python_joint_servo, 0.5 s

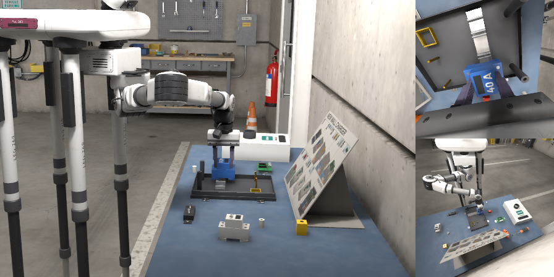R joints 53 105 -96 139 -85 73 -17, 547 97 79, 1 4 -100, -98 -20 -1, 44. Torso joints 641. Base. Camera 930 -1508 584, -26 94 -24, 96 27 1
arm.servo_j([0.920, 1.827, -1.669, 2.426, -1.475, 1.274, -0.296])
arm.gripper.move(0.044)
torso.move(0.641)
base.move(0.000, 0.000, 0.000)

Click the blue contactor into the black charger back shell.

arm.servo_j([0.904, 1.861, -1.650, 2.431, -1.433, 1.317, -0.290])
arm.gripper.move(0.032)
